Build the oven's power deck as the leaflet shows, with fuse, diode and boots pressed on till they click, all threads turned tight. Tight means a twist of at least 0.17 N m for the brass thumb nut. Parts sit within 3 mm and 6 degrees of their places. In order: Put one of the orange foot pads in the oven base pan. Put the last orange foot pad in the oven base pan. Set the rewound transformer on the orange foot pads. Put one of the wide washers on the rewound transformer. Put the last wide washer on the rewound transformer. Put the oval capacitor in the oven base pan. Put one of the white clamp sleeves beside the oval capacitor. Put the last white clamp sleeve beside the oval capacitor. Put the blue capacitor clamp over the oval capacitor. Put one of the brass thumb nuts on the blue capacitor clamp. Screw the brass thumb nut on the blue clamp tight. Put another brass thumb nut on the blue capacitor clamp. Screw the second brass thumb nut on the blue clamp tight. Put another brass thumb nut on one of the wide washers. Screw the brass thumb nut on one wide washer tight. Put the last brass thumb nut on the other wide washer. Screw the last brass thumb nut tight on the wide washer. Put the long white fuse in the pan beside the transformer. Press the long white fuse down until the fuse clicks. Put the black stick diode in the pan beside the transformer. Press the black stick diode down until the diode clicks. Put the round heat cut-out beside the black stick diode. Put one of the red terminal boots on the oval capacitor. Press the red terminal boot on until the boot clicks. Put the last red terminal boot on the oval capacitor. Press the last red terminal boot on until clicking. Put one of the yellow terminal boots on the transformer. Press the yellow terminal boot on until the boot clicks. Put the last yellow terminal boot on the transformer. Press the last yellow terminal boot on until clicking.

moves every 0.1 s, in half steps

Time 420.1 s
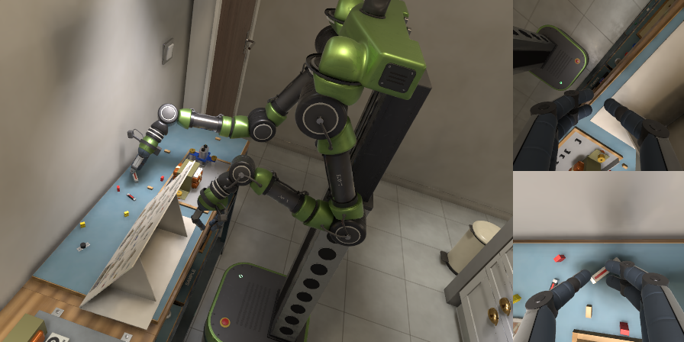C538 R435742516465594495520513597018t500481646i512517647m488517646e544689545 L508726444500600501407500464014t500516645i512485646m488485647e607687432

R500512494482602466500
R500510494488596468500
R500510494492590472500
R500508496496578474500
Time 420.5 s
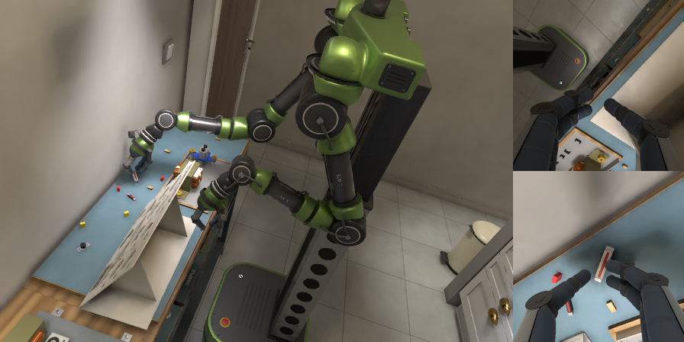C538 R435744516482598502568511572018t500481646i512517647m488517646e542687542 L508726444500600501407500464014t500516645i512485646m488485647e607687432

R500508496498568478500
R500506498500552482500
R500508498502538486500
R502506500502522490500
